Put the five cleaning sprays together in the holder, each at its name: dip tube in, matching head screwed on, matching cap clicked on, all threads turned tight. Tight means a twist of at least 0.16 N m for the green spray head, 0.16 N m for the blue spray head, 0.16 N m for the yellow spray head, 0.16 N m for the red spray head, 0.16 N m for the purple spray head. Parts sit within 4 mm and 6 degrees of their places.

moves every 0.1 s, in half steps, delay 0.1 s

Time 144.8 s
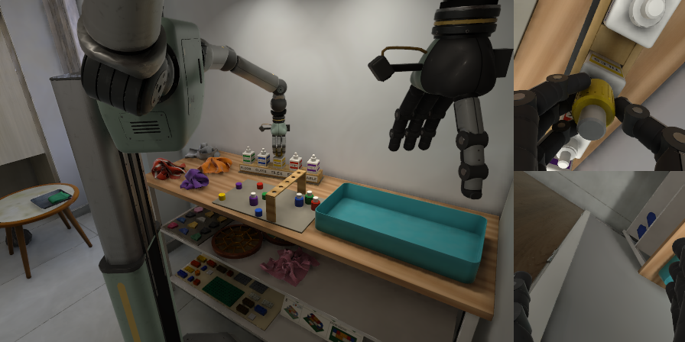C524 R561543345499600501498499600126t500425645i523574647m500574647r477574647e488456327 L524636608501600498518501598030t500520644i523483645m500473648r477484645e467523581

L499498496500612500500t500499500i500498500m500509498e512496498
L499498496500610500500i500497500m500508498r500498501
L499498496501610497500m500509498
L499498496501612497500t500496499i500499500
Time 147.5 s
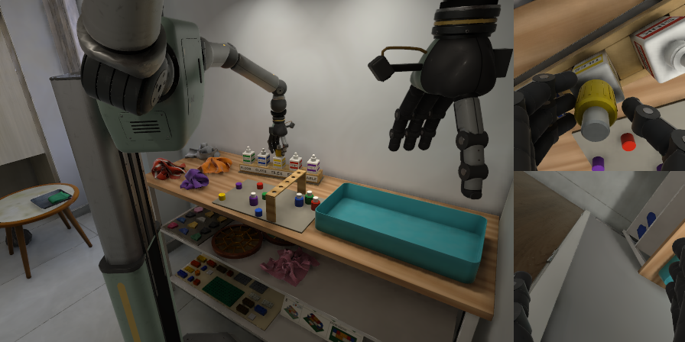C524 R561543345499600501498499600126t500425645i523574647m500574647r477574647e488456327 L524637607501600498551498414043t500531645i523471647m500471647r477471647e468521581

L496498501500414500500
L497498499501398502500
L497498499501390502500
L499498498500392500500
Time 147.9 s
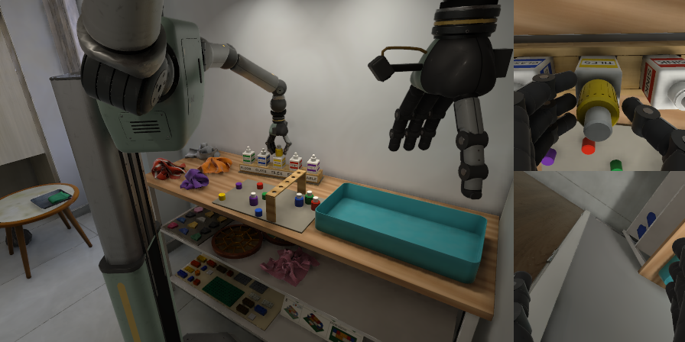C524 R561543345499600501498499600126t500425645i523574647m500574647r477574647e488456327 L524637607501600498591499458043t500531645i523471647m500471647r477471647e468522581

L497496499500390500500
L497496499500390500500
L497498499500390500500
L497498499501390502500
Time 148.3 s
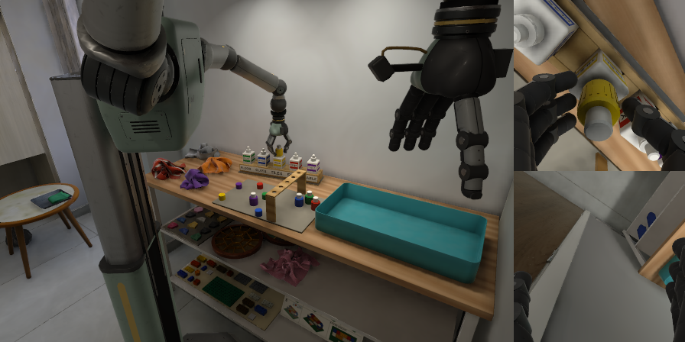C524 R561543345499600501498499600126t500425645i523574647m500574647r477574647e488456327 L524637607501600498593500536043t500531645i523471647m500471647r477471647e467523581

L497496499501390502500e508496498
L499498496500390500500
L499496498500392500500
L495498497501390502500
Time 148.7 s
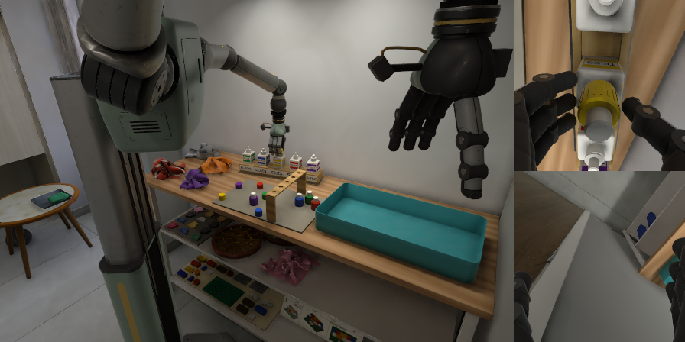C524 R561543345499600501498499600126t500425645i523574647m500574647r477574647e488456327 L524637607501600498527501596043t500531645i523471647m500471647r477471647e467523581

L497498499500390500500
L497498499500388500500
L497496499500390500500
L497496497500390500500
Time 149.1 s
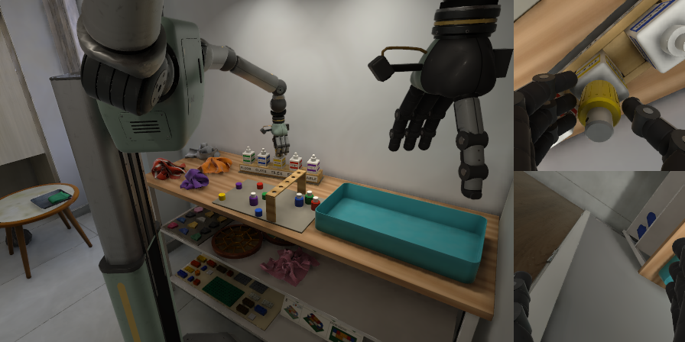C524 R561543345499600501498499600126t500425645i523574647m500574647r477574647e488456327 L524637608501600498448502585043t500531645i523471647m500471647r477471647e466524581

L497498497500390500500
L497498497500392500500
L499498496500390500500
L499498498500390500500
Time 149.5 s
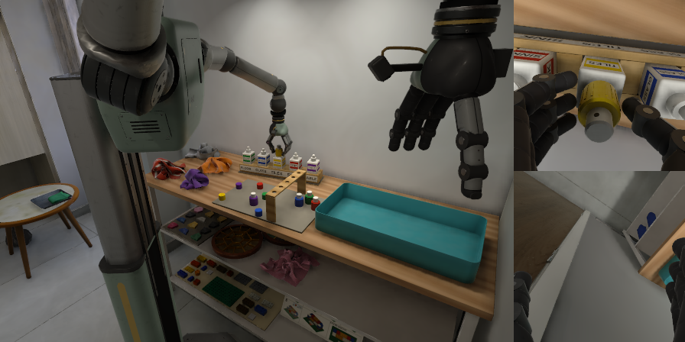C524 R561543345499600501498499600126t500425645i523574647m500574647r477574647e488456327 L524637607501600499405501531043t500531645i523471647m500471647r477471647e466525581

L497498499500390500500
L497496499500390500500e506498500
L497496497500390500500
L501496496500392500500t500498500i500502500m500502500r500502500
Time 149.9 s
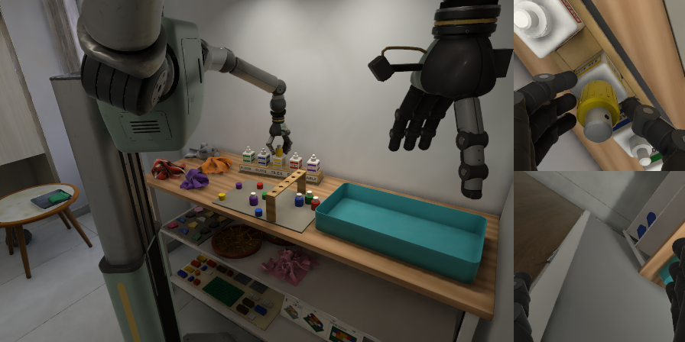C524 R561543345499600501498499600126t500425645i523574647m500574647r477574647e488456327 L524637607501600499413500451043t500531645i523471647m500471647r477471647e465525581

L497498497500406500500t500495500i500505500m500506500r500505500
L499498498500426500500
L497498497500458500500t500495500i500505500m500506500r500505500
L496498495500490500500t500495500i500504500m500504500r500505500
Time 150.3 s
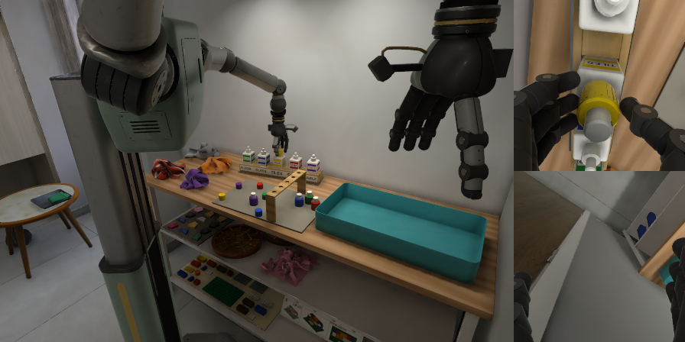C524 R561543345499600501498499600126t500425645i523574647m500574647r477574647e488456327 L524637607501600499468499405035t500527645i523475647m500475647r477475647e465525581

L494498495500528500500t500496499i500502500m500503499r500502500
L497498497500558500500t500491497i500504499m500506498r500504499
L497498497500584500500t500486495i500506498m500510497r500506498
L497498497500602500500
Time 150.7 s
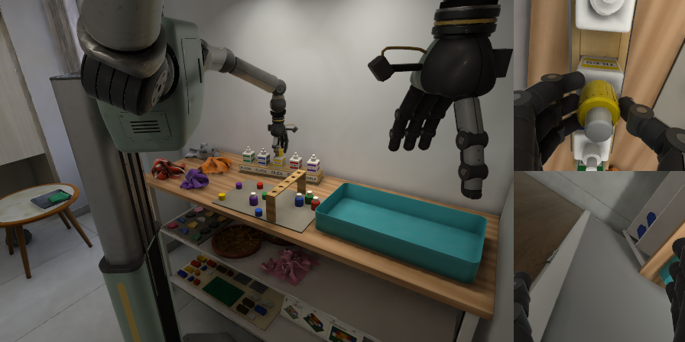C524 R561543345499600501498499600126t500425645i523574647m500574647r477574647e488456327 L524637607501600499451499413032t500524645i523478646m500475647r477478646e465525581

L496496499500608500500t500486495i500506498m500514496r500506498
L496496501499610498500t500488496i500504499m500515496
L498496501499610498500m500516496
L498498501500612500500t500490497r500501500
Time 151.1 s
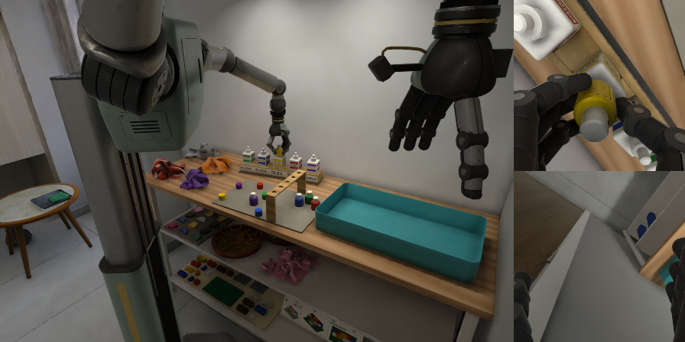C524 R561543345499600501498499600126t500425645i523574647m500574647r477574647e488456327 L523637607501600498402501482030t500521644i523485644m500474647r477485644e465525582

L498498501500612500500t500491497m500513497e514494498
L498498501500610500500t500492498i500499501m500512497r500499501
L500496500502610499500t500493499r500498501
L499498498502610499500t500494499i500498501m500511498
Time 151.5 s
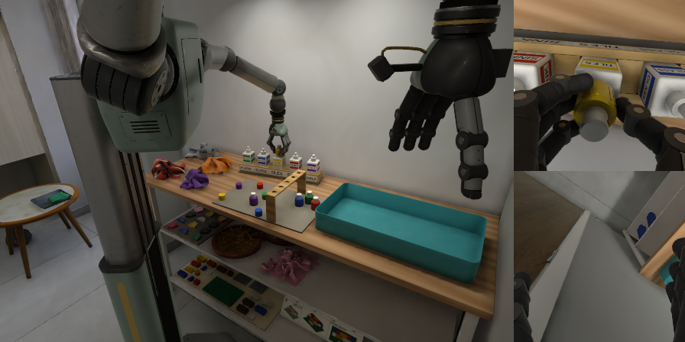C524 R561543345499600501498499600126t500425645i523574647m500574647r477574647e488456327 L524637608501600498415502552030t500521644i523485644m500474647r477485644e466524581

L499498498500608500500t500495499r500498501
L499498498500610500500t500497499i500498501m500510498r500498501
L499498498500612500500t500498499i500497501m500509498r500497501
L501498497500612500500t500499500i500497501m500508499r500497501
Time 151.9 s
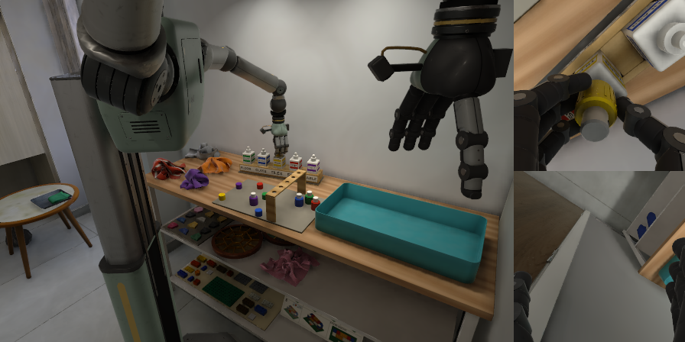C524 R561543345499600501498499600126t500425645i523574647m500574647r477574647e488456327 L524637608501600499479502598030t500522645i523484645m500474648r477483645e467524581

L501498497499612498500t500499500
L499498496499610498500i500498500m500507498r500498500
L499498496501610497500e509492501
L499498498502610499500m500506498
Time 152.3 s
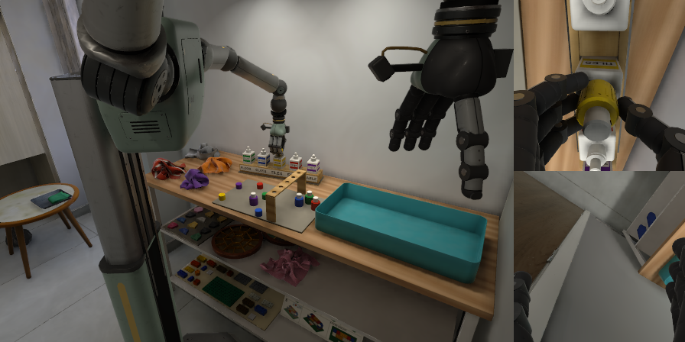C524 R561543345499600501498499600126t500425645i523574647m500574647r477574647e488456327 L524637608501600498558501582031t500524645i523481646m500475648r477480646e467524581

L499498498500610500500t500497499m500507498
L499498496500612500500t500494498i500502500m500509498r500502500
L499498496499610498500t500492497m500510497
L498498494499610498500i500503499r500503499
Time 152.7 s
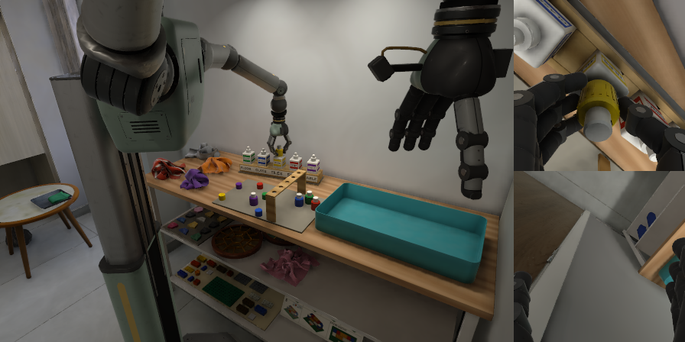C524 R561543345499600501498499600126t500425645i523574647m500574647r477574647e488456327 L525637607501600498600500503031t500524645i523481646m500475647r477480646e468522581

L498498494502610499500t500493498
L498498494502608499500i500501500m500509498r500501500
L497498497499592498500t500494499m500510497
L497498497499574498500t500496499m500508498
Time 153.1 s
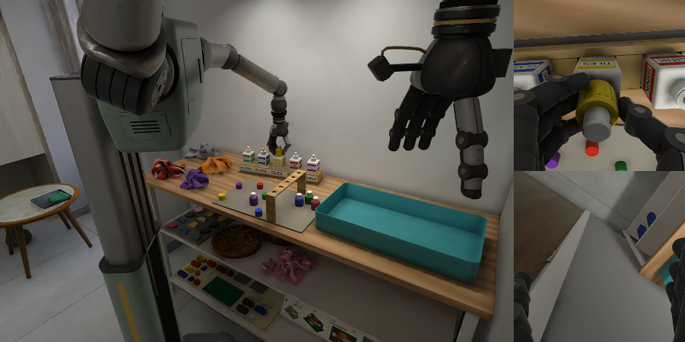C524 R561543345499600501498499600126t500425645i523574647m500574647r477574647e488456327 L524637607500600499578499437030t500523644i523483645m500475647r477482645e468522581

L497496497500542500500t500499500m500503500
L497496497500516500500t500500499m500499500
Lt500501500i500499500r500499500
Lm500499500
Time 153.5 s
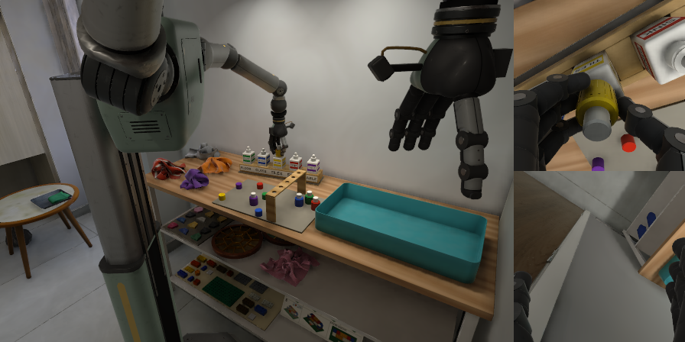C524 R561543345499600501498499600126t500425645i523574647m500574647r477574647e488456327 L524637607501600498551498414033t500524645i523483646m500473648r477482646e468522581

Lt500502500i500498500r500498500
Lt500504500i500496500m500497500r500496500
Lt500506500i500491500m500495499r500491500
Li500491500m500496499r500491500
Lt500504500m500498499
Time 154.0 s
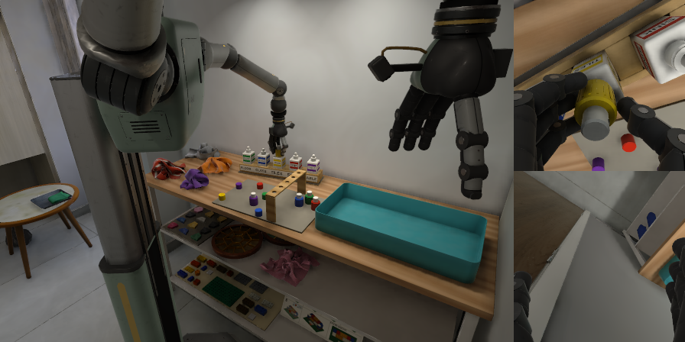C524 R561543345499600501498499600126t500425645i523574647m500574647r477574647e488456327 L524637607501600498551498414040t500528645i523477646m500470647r477477646e468522581

Li500496500m500501499
Lm500502500r500498501
Li500498501
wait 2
L498498501500472500500
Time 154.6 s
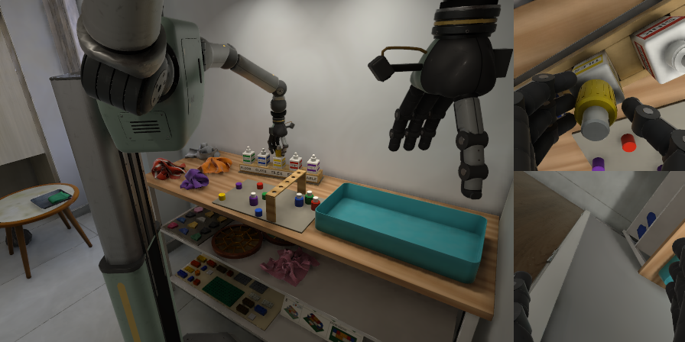C524 R561543345499600501498499600126t500425645i523574647m500574647r477574647e488456327 L524637607501600498551498414043t500531645i523470647m500470647r477471647e468522581

L498498501500440500500
L498498501500416500500e506498498
L497498499500400500500
L499496498500392500500
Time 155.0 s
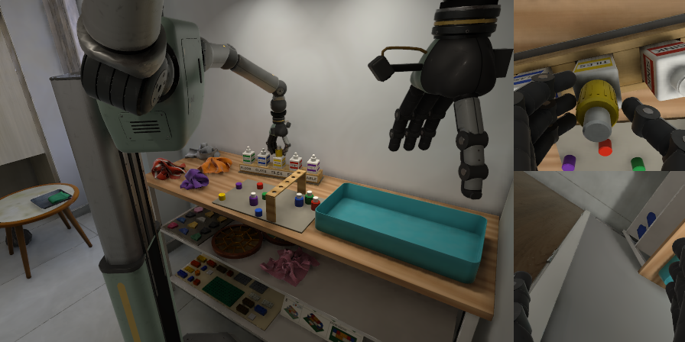C524 R561543345499600501498499600126t500425645i523574647m500574647r477574647e488456327 L524637607501600498585498447043t500531645i523470647m500471647r477471647e468522581

L495498497501390502500
L497498499501392502500
L497498499500390500500
L497496499500392500500
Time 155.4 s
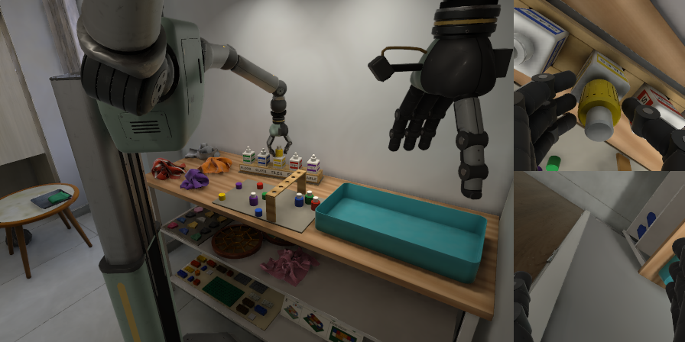C524 R561543345499600501498499600126t500425645i523574647m500574647r477574647e488456327 L524637607501600499599500515043t500531645i523470647m500471647r477471647e468523581

L497496499500390500500
L497498499500390500500
L497498499500392500500
L497498499500392500500e504500499
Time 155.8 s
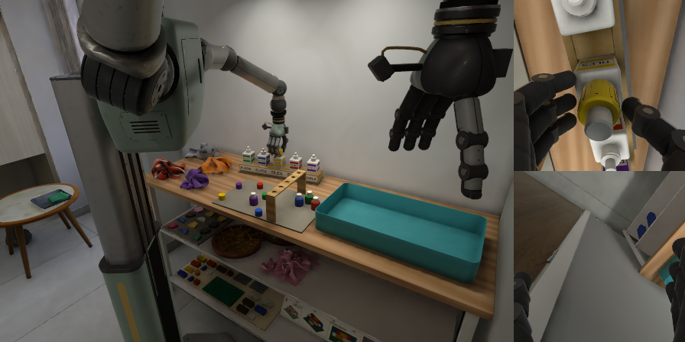C524 R561543345499600501498499600126t500425645i523574647m500574647r477574647e488456327 L524637607501600499548501588043t500531645i523470647m500471647r477471647e467524581

L497498499500392500500
L499496496500392500500
L497496497501392502500
L497496499500392500500
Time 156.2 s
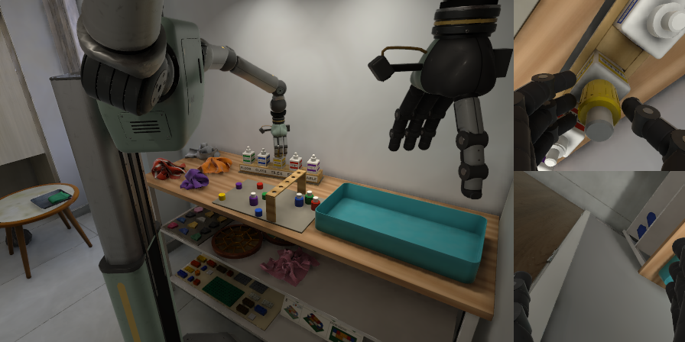C524 R561543345499600501498499600126t500425645i523574647m500574647r477574647e488456327 L524637607501600499471501596043t500531645i523470647m500471647r477471647e466524581

L497498499500390500500
L497498497500390500500
L499498496500390500500
L497498499500392500500
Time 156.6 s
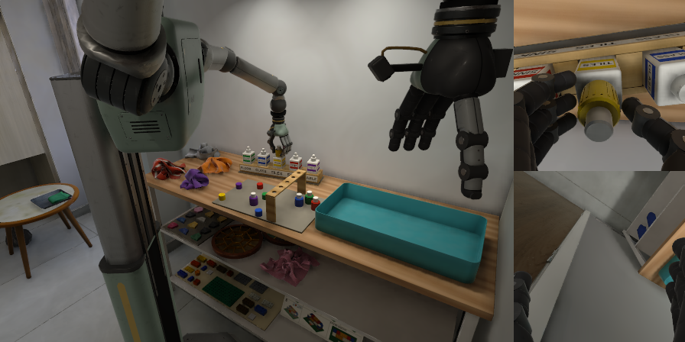C524 R561543345499600501498499600126t500425645i523574647m500574647r477574647e488456327 L524637607501600499410501544043t500531645i523470647m500471647r477471647e466525581

L497498499500392500500e506498498
L497496497500392500500
L499496496500392500500
L497498497500392500500
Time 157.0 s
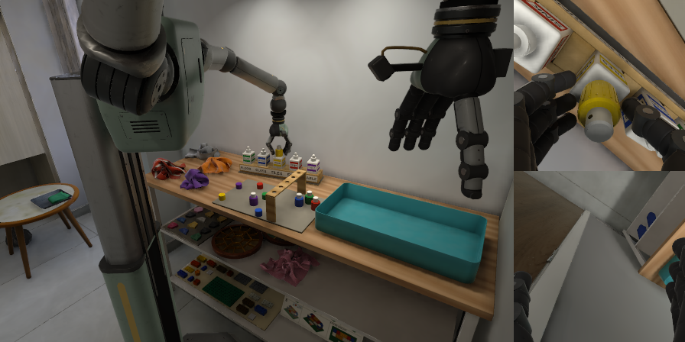C524 R561543345499600501498499600126t500425645i523574647m500574647r477574647e488456327 L524637607501600499403501475043t500531645i523470647m500471647r477471647e466525581

L497498499500396500500t500499500i500502500m500502500r500502500
L497498499500408500500t500495500i500506500m500505500r500506500
L499498496500428500500m500505500
L499496496500460500500t500495500i500506500m500505500r500506500
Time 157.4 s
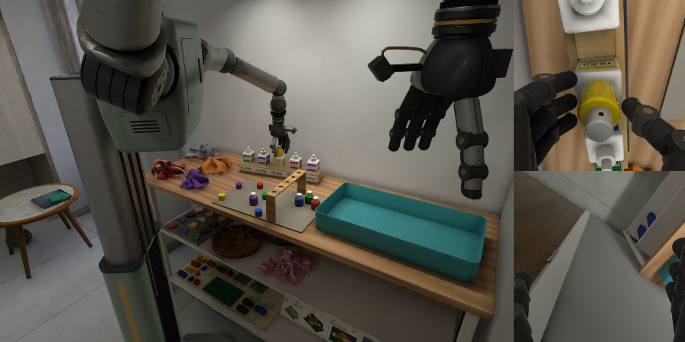C524 R561543345499600501498499600126t500425645i523574647m500574647r477574647e488456327 L524637607501600499453499412038t500529645i523473647m500473647r477474647e466526581

L499496496500484500500t500495500i500505500m500505500r500504500
Lt500498499i500502499m500502499r500502499
L497498499t500488496i500506498m500506498r500506498
Lt500479492i500510496m500512496r500510496
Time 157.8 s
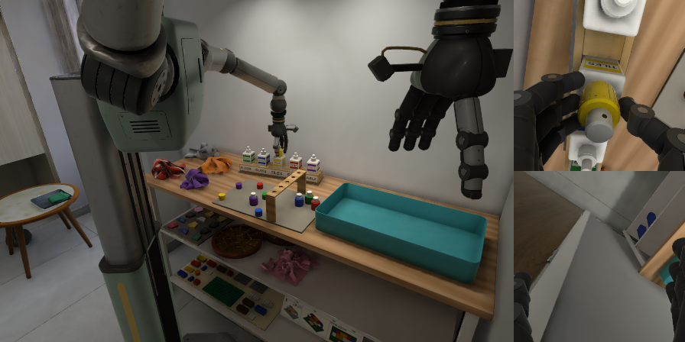C524 R561543345499600501498499600126t500425645i523574647m500574647r477574647e488456327 L524637607501600499464499407032t500525645i523478646m500475647r477479646e466526581

L497498497500506500500t500476490i500512496m500515495r500512496
L497496497500528500500t500480492i500508497m500517495
L495496497500556500500t500481492i500506498m500524493r500508498
L495498497499580498500t500481492i500504499m500525492
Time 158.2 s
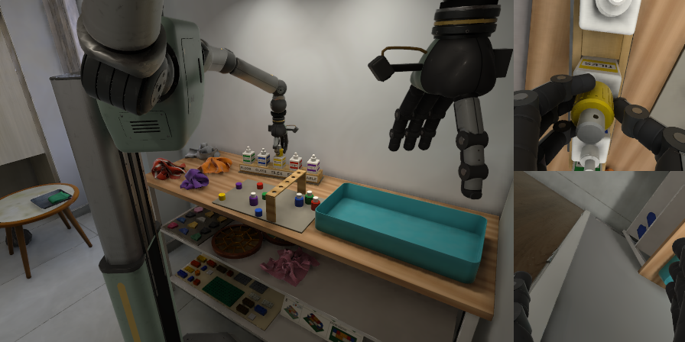C524 R561543345499600501498499600126t500425645i523574647m500574647r477574647e488456327 L524637607500600499451499413029t500519643i523488643m500472647r477486644e466526581

L497498497499598498500
L497496499500604500500t500480492i500503500
L497496499500606500500
L497498499500606500500e510494499
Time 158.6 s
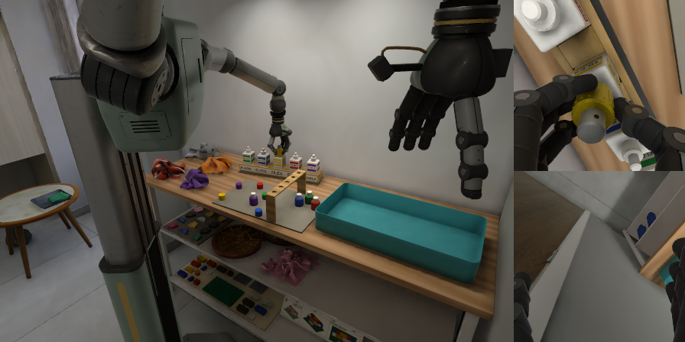C524 R561543345499600501498499600126t500425645i523574647m500574647r477574647e488456327 L524637607501600499406500466029t500519643i523489643m500473647r477487644e465525581

L498498501500606500500
L500496500500606500500
L497498499500608500500
L498498501499606498500
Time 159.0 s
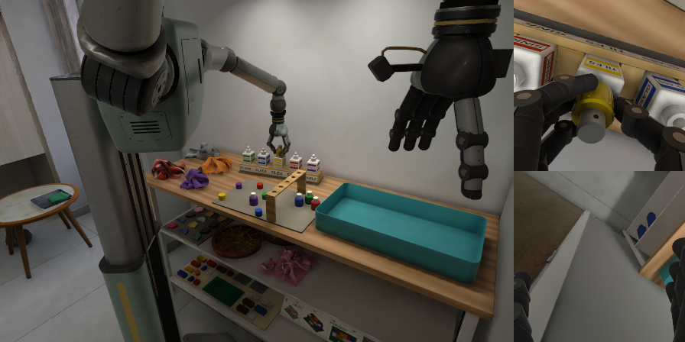C524 R561543345499600501498499600126t500425645i523574647m500574647r477574647e488456327 L524637608501600498410501543029t500519643i523489644m500473647r477487644e466524581

L498498501499606498500
L499498498502606499500
L501498497502608499500
L501498497500608500500
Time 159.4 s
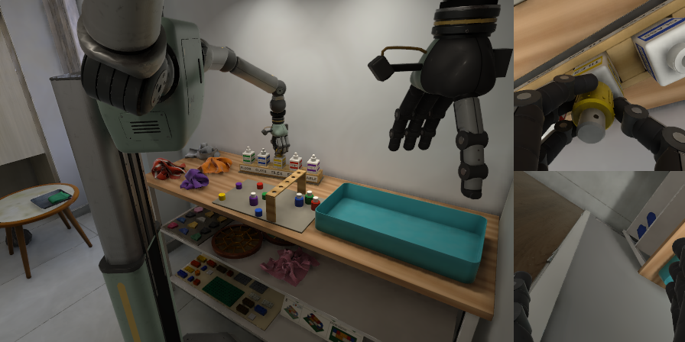C524 R561543345499600501498499600126t500425645i523574647m500574647r477574647e488456327 L524638608501600498458502591029t500519643i523489644m500473647r477487644e466524581

L499498498500606500500e514492498
L499498496502606499500
L501498496501606497500
L497498497500606500500
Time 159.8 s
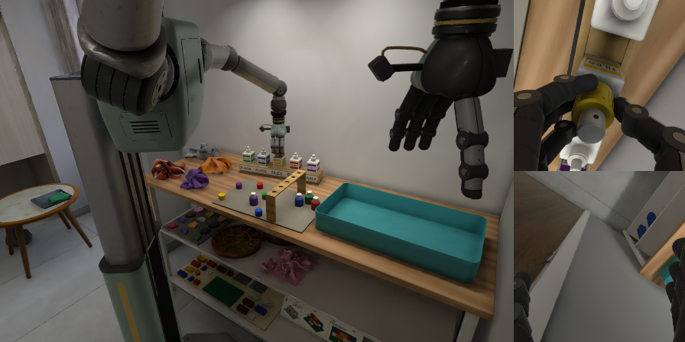C524 R561543345499600501498499600126t500425645i523574647m500574647r477574647e488456327 L525638608501600499535501594029t500519643i523490644m500473647r477487644e468523581

L499498496500606500500
L501498496499606498500
L499498496499606498500
L497498497502606499500
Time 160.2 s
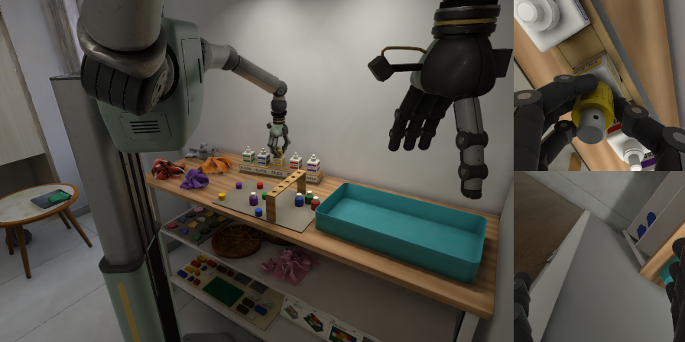C524 R561543345499600501498499600126t500425645i523574647m500574647r477574647e488456327 L525638607501600498591500541029t500519643i523490644m500473647r477487644e468523581

L497498497502606499500
L497496497500596500500
L496496495500584500500t500481492i500503499m500527492r500503499
L497496497499564498500t500480491i500506497m500528491
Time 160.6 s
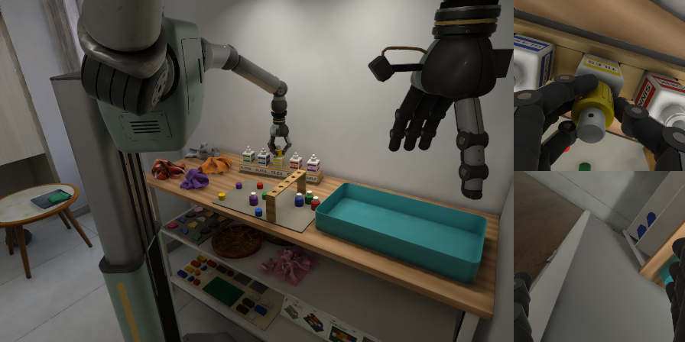C524 R561543345499600501498499600126t500425645i523574647m500574647r477574647e488456327 L525638607500600499592499461029t500519643i523488644m500472647r477493642e469522581

L496496499499544498500t500480492i500509496r500497501
L496498499500524500500
L496498499500510500500m500529491r500494503
hold
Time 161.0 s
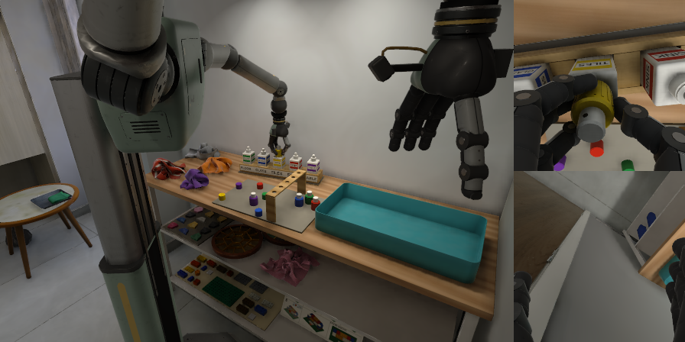C524 R561543345499600501498499600126t500425645i523574647m500574647r477574647e488456327 L525638607501600498579499438029t500519644i523489644m500472647r477495642e469522581

hold
Lt500489496i500504499m500515496r500498501
Lt500499500i500500501m500500499r500501499
Lt500501500i500499500m500499500r500500499
Lr500499500
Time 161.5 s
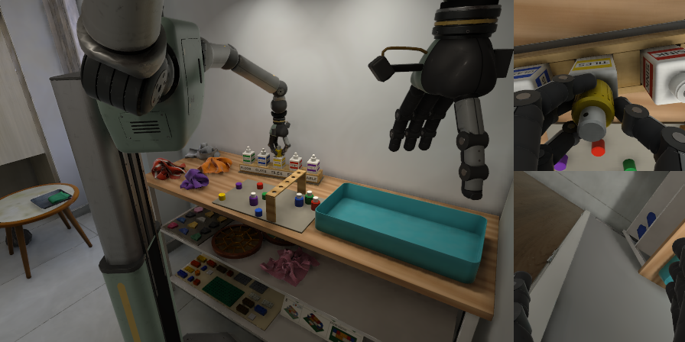C524 R561543345499600501498499600126t500425645i523574647m500574647r477574647e488456327 L525638607501600498578498438033t500520644i523488645m500470647r477495642e469522581

Lt500501499i500499499m500499500r500498500
Li500499500r500497501
Lt500505500i500494500m500496500r500492501
Lt500510500i500485501m500493499r500480503
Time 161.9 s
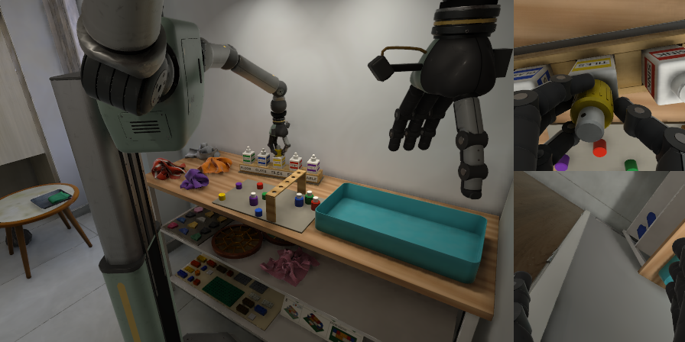C524 R561543345499600501498499600126t500425645i523574647m500574647r477574647e488456327 L524638607501600498578498437036t500522644i523486644m500468647r477494642e468522581

Lt500509501i500481502m500492499r500471504
Lt500507501i500480502r500469504
Li500490502m500500499r500483503
Li500499501m500503500r500498501
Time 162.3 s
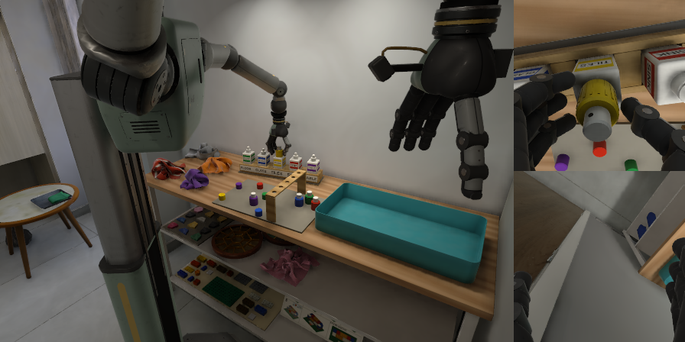C524 R561543345499600501498499600126t500425645i523574647m500574647r477574647e488456327 L524638607501600498578498437051t500530645i523466646m500461646r477464646e468522581

L499486498i500504500m500505500r500505500
L499470498i500504500r500506500
L498452494m500504500
L499436490500496500500m500503500
